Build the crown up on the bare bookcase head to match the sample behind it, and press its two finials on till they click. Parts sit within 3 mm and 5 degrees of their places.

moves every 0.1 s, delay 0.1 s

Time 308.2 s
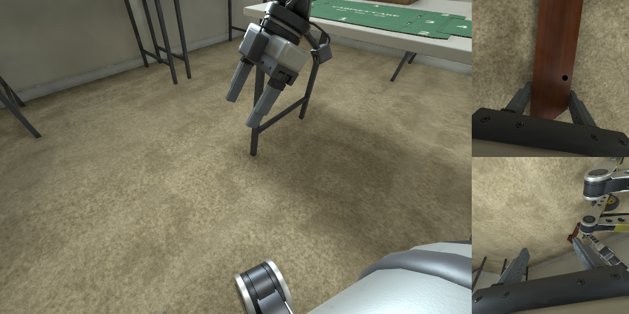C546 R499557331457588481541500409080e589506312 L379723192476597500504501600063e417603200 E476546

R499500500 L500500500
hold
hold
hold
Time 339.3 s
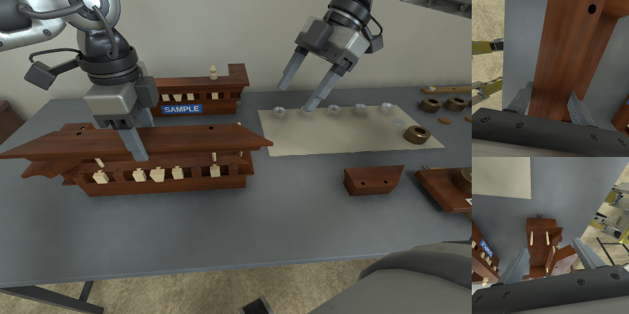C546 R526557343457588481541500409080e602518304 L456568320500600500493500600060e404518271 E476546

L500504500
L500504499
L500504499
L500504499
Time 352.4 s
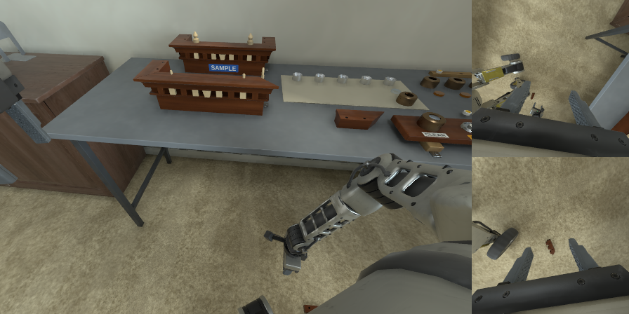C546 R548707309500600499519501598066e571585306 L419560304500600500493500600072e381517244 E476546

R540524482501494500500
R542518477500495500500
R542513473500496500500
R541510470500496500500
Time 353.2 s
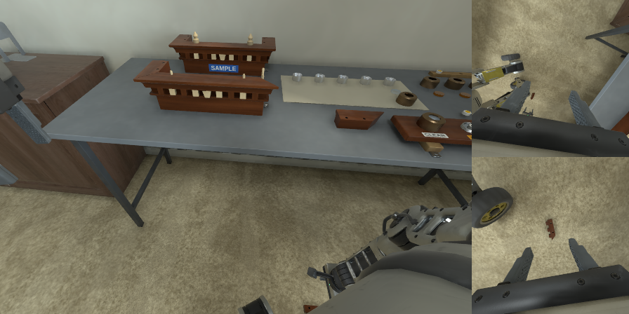C546 R581721288500600500505500600066e583594285 L419560304500600500493500600072e381518244 E476546

R507502495500499500500
hold
hold
hold
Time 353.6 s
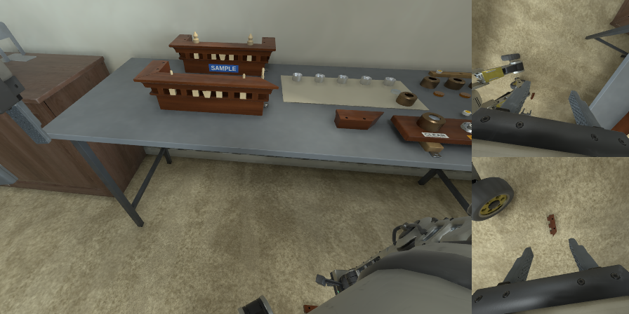C546 R584721286500600500504500600066e583594284 L419560304500600500493500600072e381518244 E476546

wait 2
R500501500 L500501500
R500504500e500504501 L500504500e500504500
R500509500e501509501 L500510500e500510500
R500514501e502514500 L500514500e500515500
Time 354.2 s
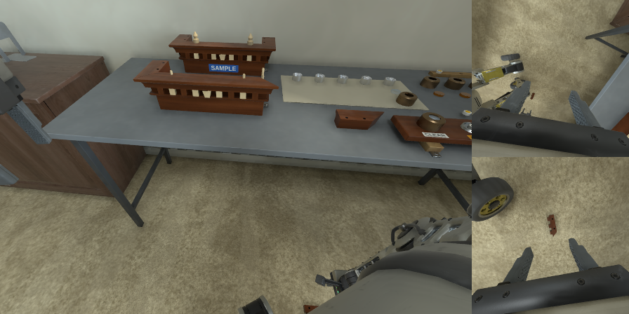C546 R584721286500600500504500600066e583595284 L419560304500600500493500600072e381518244 E476546

R500518501e501518500 L500518500e500518500
R500522500e497522500 L500522500e500521500
R500526500e491526499 L500525500e499523500
R500525500e493525499 L500524500e499522500
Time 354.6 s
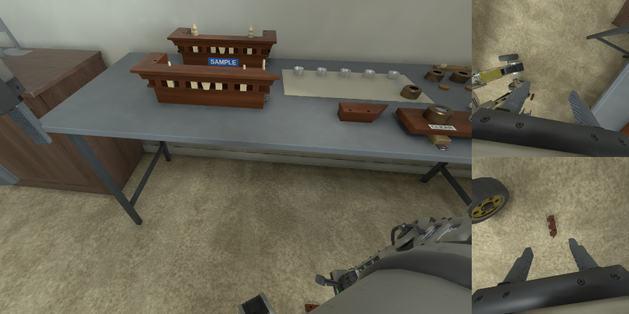C546 R584722286500600500504500600066e581597283 L419561304500600500493500600072e380519244 E476546

R500523500e497523499 L500523500e500521500
R500521500e500521500 L500521500e500521500
R500520500e500520500 L500521500e500521500
R501519500e501519501 L500519500e500520500
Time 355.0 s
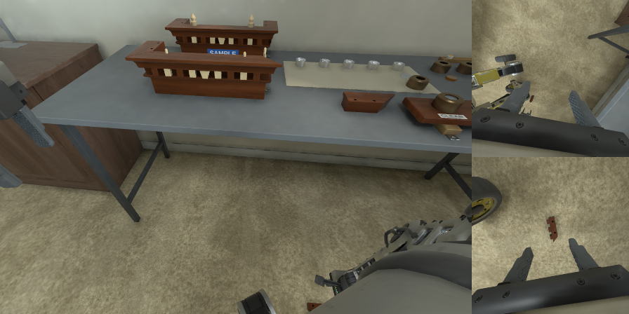C546 R583723286500600500504500600066e580597283 L419562304500600500493500600072e380519244 E476546

R500520500e500520500 L500520500e500520500
R500520501e501519501 L500519500e500520500
R500520500e501520501 L500520500e500520500
R500519500e502519501 L500519500e500520500
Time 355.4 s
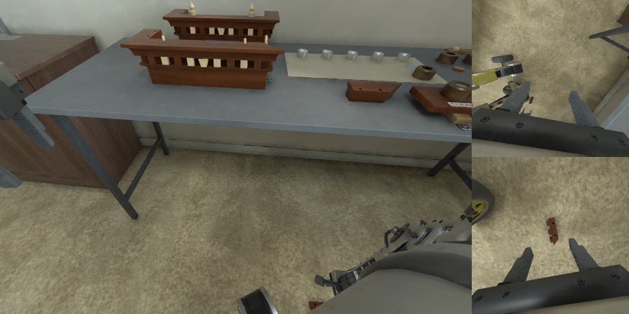C546 R584723286500600500504500600066e580597283 L419562304500600500493500600072e380519244 E476546

R500520500e500520500 L500520500e500520500
R501520500e500520500 L500520500e500520500
R500520500e500520500 L500520500e500520500
R500520500e500520500 L500520500e500520500
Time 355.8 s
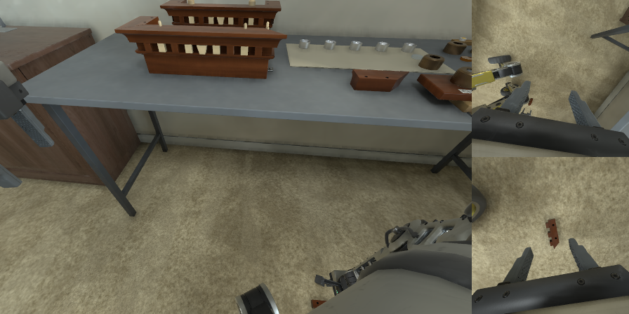C546 R584723286500600500504500600066e580597283 L419562304500600500493500600072e380519244 E476546

R500520500e500520500 L500520500e500520500
R500520500e500520500 L500520500e500520500
R500520500e500520500 L500520500e500520500
R500520500e500520500 L500520500e500520500
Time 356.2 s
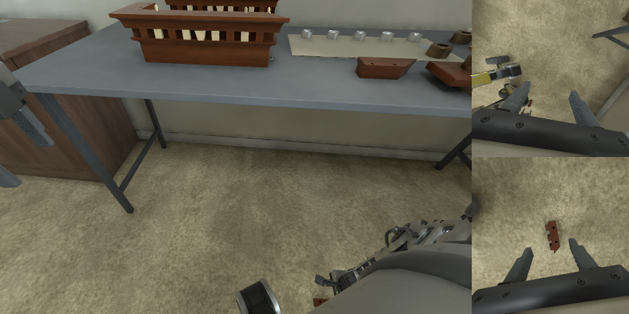C546 R584723286500600500504500600066e580597283 L419562304500600500493500600072e380519244 E476546

R500520500e500520501 L500520500e500520500
R500520500e501519501 L500519500e500520500
R500518500e504518501 L500518500e500519500
R500515500e508515502 L500515500e501518500
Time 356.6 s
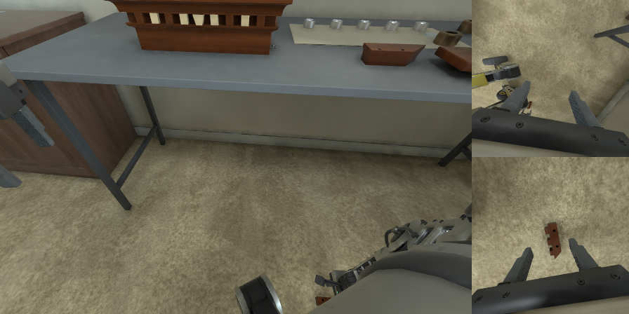C546 R584723286500600500504500600066e581597283 L419561304500600500493500600072e380519244 E476546

R500512500e509511502 L500512500e501515500
R500507500e504507501 L500507500
Re500502500
hold
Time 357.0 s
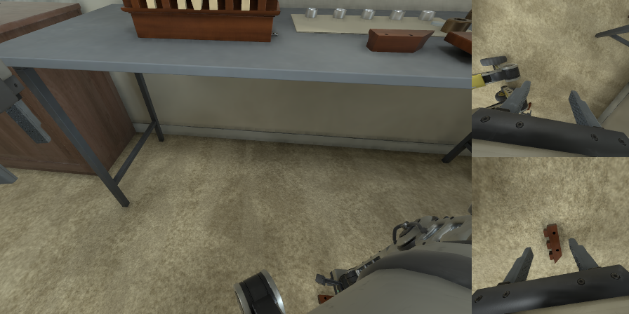C546 R584721286500600500504500600066e583594284 L419560304500600500493500600072e381517244 E476546

hold
hold
hold
R500500500500501500500
R501500500500501500494
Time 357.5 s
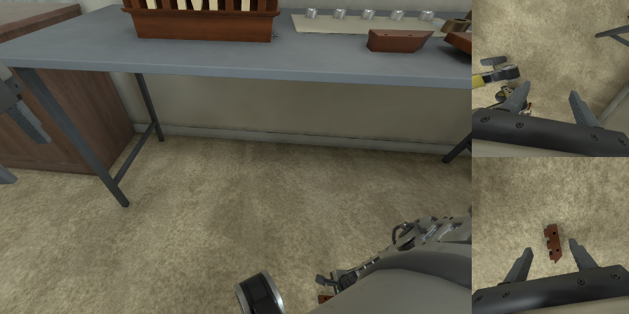C546 R584721286500600500504500600066e583594284 L419560304500600500493500600072e381517244 E476546

R502500500500501499500
R502501500500501499500
R501501501500502500500
hold
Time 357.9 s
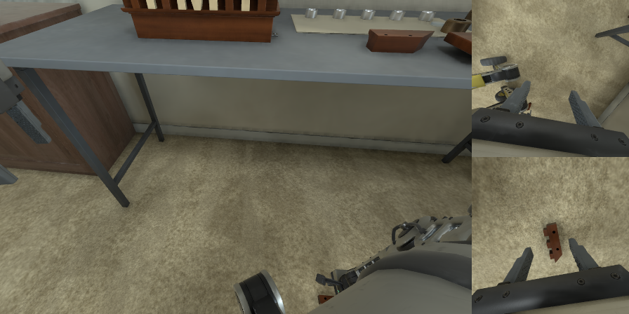C546 R584721286500600500506500600066e583594284 L419560304500600500493500600072e381517244 E476546

R501500500
hold
hold
R500500500
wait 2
R500502500 L500502500
R500509500e500509500 L500509500e500509500
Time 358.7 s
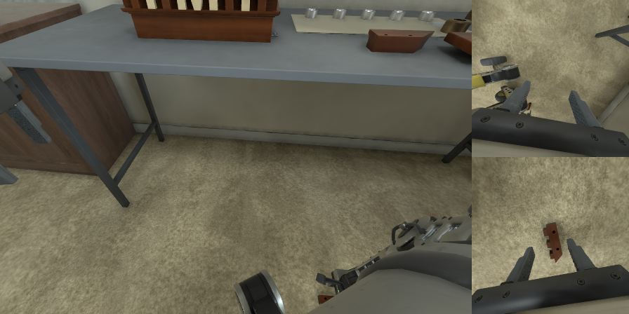C546 R585721287500600500507500600060e582594284 L419560304500600500493500600072e381518244 E476546

R499517500e501517501 L500518500e500518500
R500523500e498523500 L500523500e500522500
R501525501e492526498 L500525500e499523500
R500523500e494524498 L500523500e500521500
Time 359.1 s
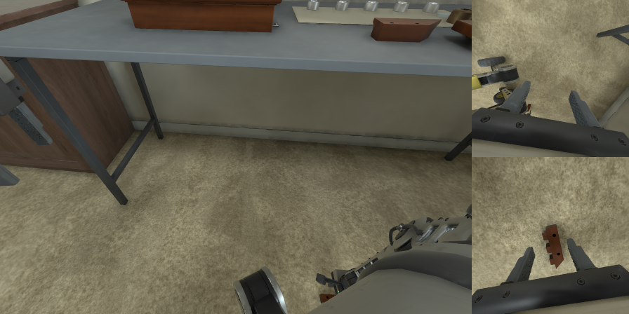C546 R585723287500600500507500600060e581596283 L419561304500600500493500600072e380518244 E476546

R500520500e499520500 L500519500e500519500
R500515500e509514502 L500514500e501517500
Re510506503 Le501510500
hold
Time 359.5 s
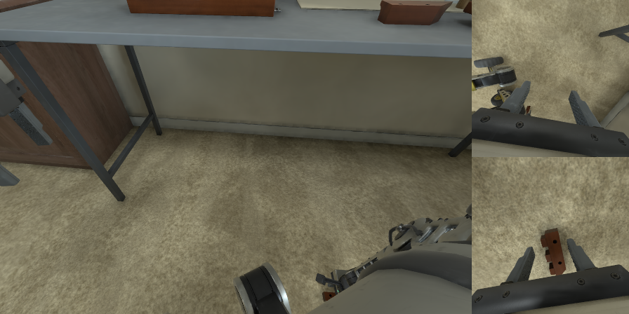C546 R585721286500600500507500600060e583594284 L419560304500600500493500600072e381517244 E476546

hold
hold
hold
R500501500 L500501500
